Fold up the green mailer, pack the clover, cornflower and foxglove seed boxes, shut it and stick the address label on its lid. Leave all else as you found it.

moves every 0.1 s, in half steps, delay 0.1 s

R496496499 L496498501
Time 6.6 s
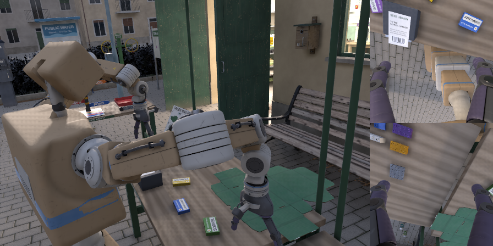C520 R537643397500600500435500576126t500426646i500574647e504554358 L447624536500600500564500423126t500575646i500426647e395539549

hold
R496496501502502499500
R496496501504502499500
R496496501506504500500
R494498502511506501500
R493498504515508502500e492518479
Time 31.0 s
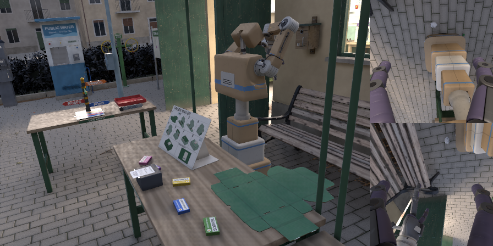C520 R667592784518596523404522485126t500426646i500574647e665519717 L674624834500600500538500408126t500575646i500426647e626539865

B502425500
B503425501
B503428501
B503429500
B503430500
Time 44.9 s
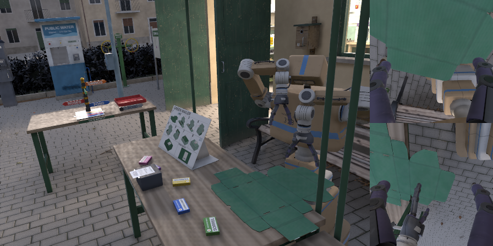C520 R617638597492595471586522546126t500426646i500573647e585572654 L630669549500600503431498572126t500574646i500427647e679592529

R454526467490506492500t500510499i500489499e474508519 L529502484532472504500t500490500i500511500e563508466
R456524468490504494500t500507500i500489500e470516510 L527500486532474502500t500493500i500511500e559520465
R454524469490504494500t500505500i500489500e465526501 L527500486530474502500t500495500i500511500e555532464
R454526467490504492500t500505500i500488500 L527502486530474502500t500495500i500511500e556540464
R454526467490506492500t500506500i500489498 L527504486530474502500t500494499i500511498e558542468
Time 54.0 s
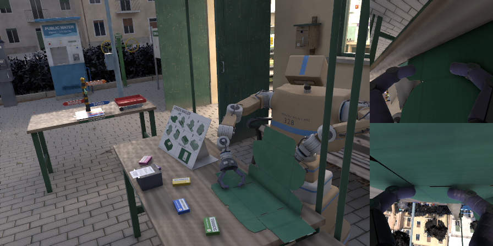C520 R545696540511569428599500515045t500469631i500530631e564633640 L594681542435572524464499407048t500535632i500469630e691614515

L584506498e574500484
L576506496e569506487
L549504497t500499499e542504495
hold
hold
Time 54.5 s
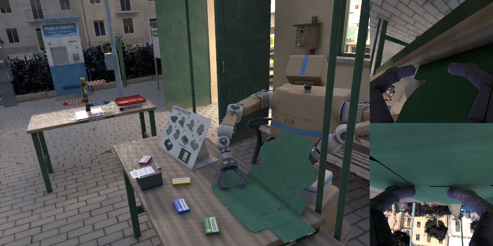C520 R545696540511569428599500515045t500469631i500530630e564633640 L612683541435572525464500407046t500532630i500469630e708614512

hold
L515464531
L529430561
L535414575
L533412576
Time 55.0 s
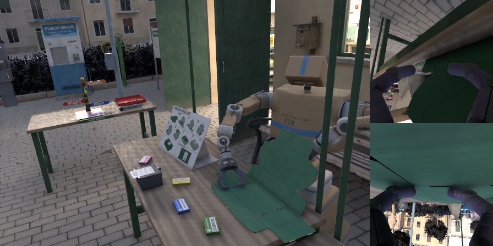C520 R545696540511569428599500515045t500469631i500531630e564633640 L614676547435572525464500407046t500532630i500469630e710610512

L531414576
L532414578e505432526
L533416576e506430531
Rt500501499i500498500 L533414576e510430537
Rt500503499i500494499 L533416574e513434540
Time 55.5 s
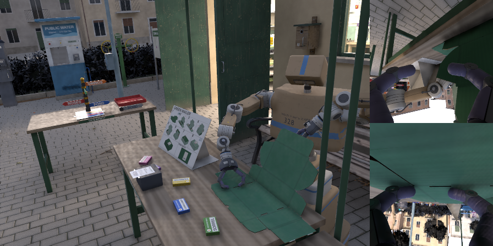C520 R546696540511569428599500515046t500469631i500532630e564633640 L623654566435572525464500407046t500532630i500469630e713594519

Ri500495499 L533416576
Rt500504499i500494499 L534414578
Rt500502499i500496500 L530420573
Rt500501500i500498501 L519450547
L507480519
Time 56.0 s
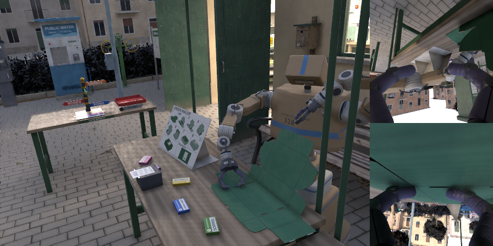C520 R546696540511569428599501516042t500470629i500528629e564633640 L632631586435572524464500407045t500532630i500469630e718577530

Ri500500501
Rt500500501
R501508510i500501501
R502480516i500501502
R505446526
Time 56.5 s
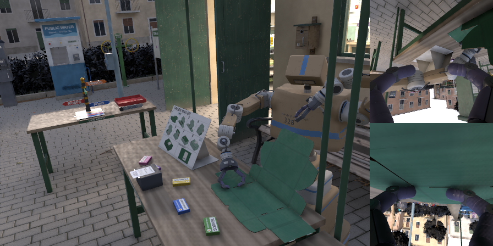C520 R546696540511569429599501515042t500470630i500528629e564633640 L633630587436572525464500407045t500532630i500469630e718576532

R513424546t500499500i500502501e454444560
R522426573e449446586
R524434587i500501500e455456595
R524436587e468458589
R524440587
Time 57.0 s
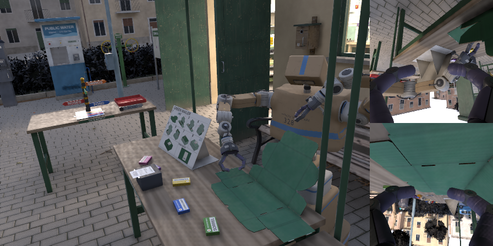C520 R549679556510569429599501514045t500469630i500530630e553621658 L632630587436572525464500407045t500532630i500469630e719576532

R524446581
R517464554
R508486521
hold
hold
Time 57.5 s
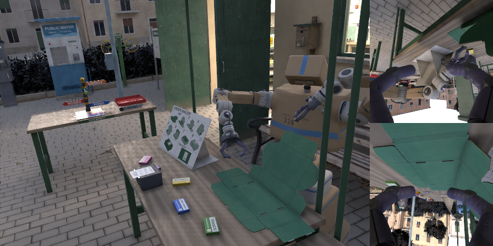C520 R553671569510569429599501515045t500469630i500530630e549615674 L632630587436572525464500407045t500532630i500469630e718576532

hold
hold
R501492502 L503494503
R501480502e499504498 L502482501e479502485
R502464501e499502496 L502466501e464496475
R502450501e501490496 L501452502e460486474
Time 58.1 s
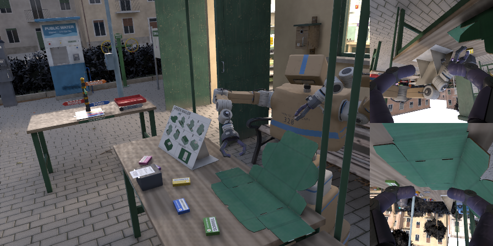C520 R553669569511570429599500515045t500469630i500530630e549615674 L632629587436572525464500407045t500532630i500469630e717576531

R502444501e502480493 L501444504e464480481
R502444501e504474493 L502444501e472478487
R502448501e504474493 L502448501e476476490
R502456501e504476493 L502456501e477476492
R502458499e504474493 L501458502e477476492
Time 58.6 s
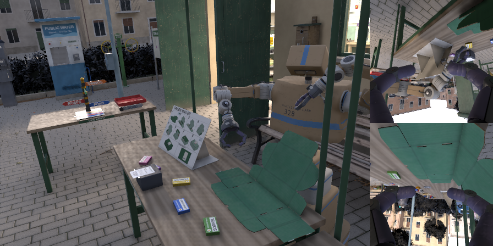C520 R553654569511569429599500515045t500469630i500530630e549610674 L632614587436572525464500407045t500532630i500469630e710571526

R502458499e504474493 L501458502e477478492
R502460501e504480493 L502460499e475480492
R502472501e504486493 L502472499e472484489
Re502498493 Le473498491
R502496501
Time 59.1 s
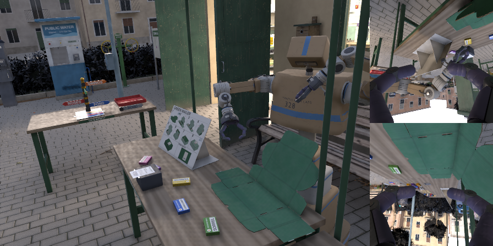C520 R553646569511570429599500515045t500469630i500530630e550604673 L632605587436572525464500407045t500532630i500469630e704564524

hold
hold
hold
L503496503
B504497502
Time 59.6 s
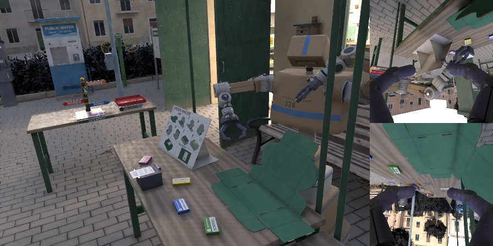C520 R553646569511570429599500515045t500469630i500530630e550604672 L632605587436572525464500407045t500532630i500469630e702565524

B510493506
B517487511
B524482515
B530478518
B536474522
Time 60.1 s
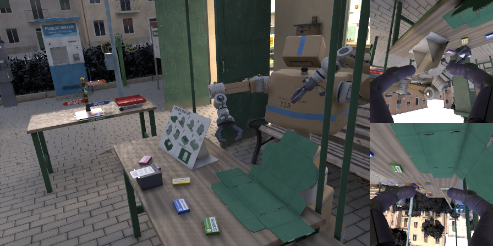C520 R546646564513570429598500519045t500469630i500530630e541604668 L624605585435572523467500406045t500532630i500469630e697565524

B540471525
B543469526
B544469527
B545468528
B544468527
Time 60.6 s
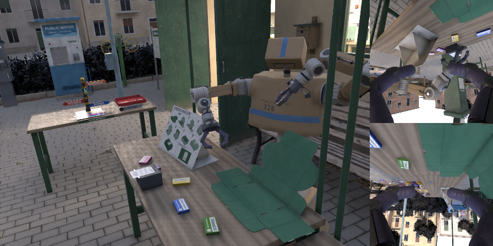C520 R527646549520570431596500528045t500469630i500530630e514604653 L603605577433572517476500403045t500532630i500469630e682565523

B542470525
B538473523
B532477520
B527480517
B520485512
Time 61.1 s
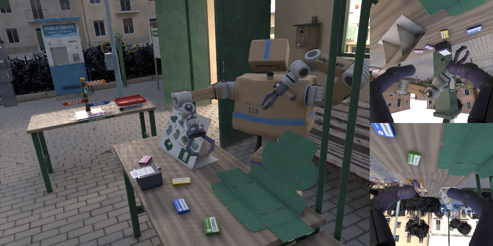C520 R511646533526570433593500536045t500469630i500530630e488604635 L584605568432572511484500401045t500532630i500469630e667565521

B513490508
B506496504
hold
hold
hold
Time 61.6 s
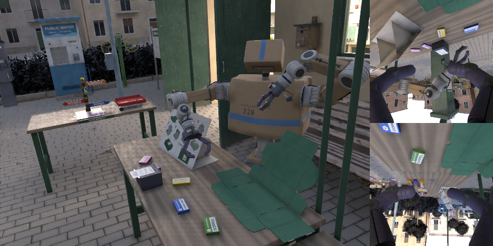C520 R508646530527570433593500538045t500469630i500530630e481604629 L581605566431572510486500401045t500532630i500469630e663564520

hold
hold
hold
hold
R535530499510514499500 L498522484491522498500t500502502i500494506
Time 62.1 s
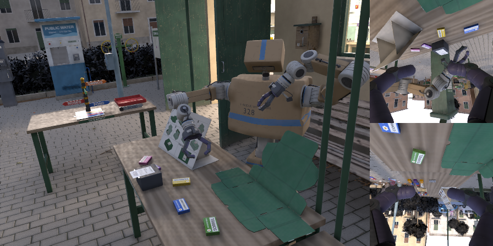C520 R508646530527570433593500538045t500469630i500530630e481604629 L580605566432572510486500401045t500532630i500469630e663565520

R567566494520530497500 L495548466482542495500t500507511i500487515
R584584490524536496500 L494560454478552494500t500524516i500474515
R583582492524538496500 L494560456478552496500t500531513i500465510
R581578494524538498500 L493558460478552496500t500531506i500476504
R579580493524536498500 L494558462476552494500t500521501i500483500
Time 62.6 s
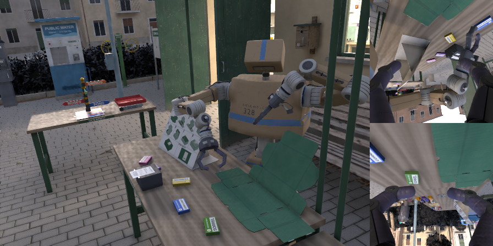C520 R524664528512580442599493510045t500469630i500530630e488609618 L579619556441578523450487415105t500559647i500437647e664577514

R560582477520530497500 L492556463476552494500t500511499
R539586460516526498500 L489558461476552494500
R503580443510516499500 L489558461476552494500e473498501
R476566436 L491556461476552496500e471484508
R476536457 L490556463476552496500
